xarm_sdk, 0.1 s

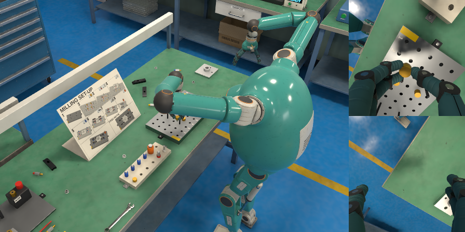R 284 -398 191, 1 1 -100, 78 63 1, 126, tips 0 -75 146, 12 74 147, -12 74 147. L 382 185 128, -5 -1 -100, 86 50 -5, 11, tips 0 14 146, 12 -14 147, -12 -13 147. Base. Camera -370 1297 1311, 43 -62 -66, -82 -58 1
right.set_servo_cartesian([284.3, -397.8, 191.1, 179.4, 0.0, 128.7])
right.set_gripper_position(850)
right.move_thumb(0.0, -75.0, 145.6)
right.move_index(11.5, 73.7, 146.7)
right.move_middle(-11.5, 73.7, 146.7)
left.set_servo_cartesian([382.4, 184.8, 128.3, -177.3, -0.7, 120.2])
left.set_gripper_position(72)
left.move_thumb(0.0, 14.1, 145.7)
left.move_index(11.5, -14.2, 146.8)
left.move_middle(-11.5, -13.1, 146.5)
base.move(0.0, 0.0, 0.0)

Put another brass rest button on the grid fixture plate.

right.set_servo_cartesian([284.3, -397.9, 191.0, 179.3, 0.0, 128.7])
right.move_thumb(0.0, -74.9, 145.6)
right.move_index(11.5, 73.6, 146.8)
right.move_middle(-11.5, 73.6, 146.8)
left.set_servo_cartesian([388.7, 130.8, 129.3, -177.2, -0.4, 120.2])
left.set_gripper_position(0)
left.move_thumb(0.0, 1.4, 140.7)
left.move_index(11.5, -3.2, 142.8)
left.move_middle(-11.5, -4.1, 143.4)
base.move(-0.1, 0.1, 0.0)
